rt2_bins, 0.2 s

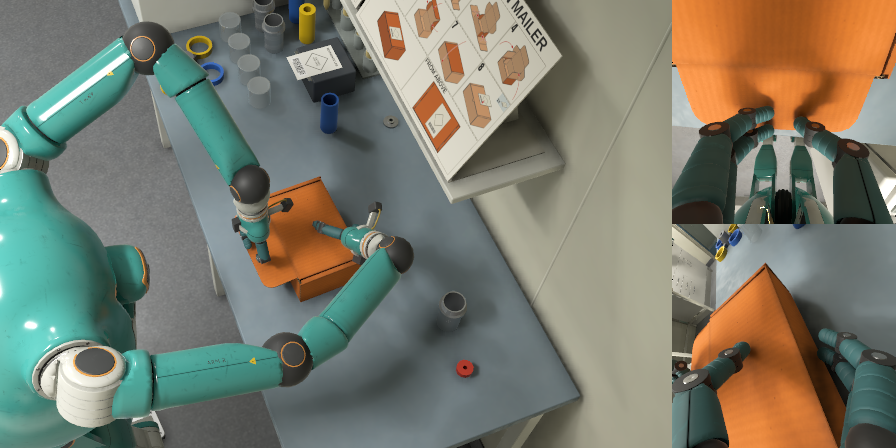R 598 1 73, -12 76 -64, 83 -28 -49, 76, tips 0 -47 145, 12 46 146, -12 46 147. L 420 14 96, 2 0 -100, -2 -100 0, 21, tips 0 19 145, 12 -19 146, -12 -18 147. Base. Camera 117 -855 1662, 26 46 -85, 90 -43 4

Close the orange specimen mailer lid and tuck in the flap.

0 128 128 128 128 128 128 102 128 128 128 128 128 128 128 128 128 129 128 118 128 118 128 212 128 128 128 128 128 128 128 128 128 128 128 128
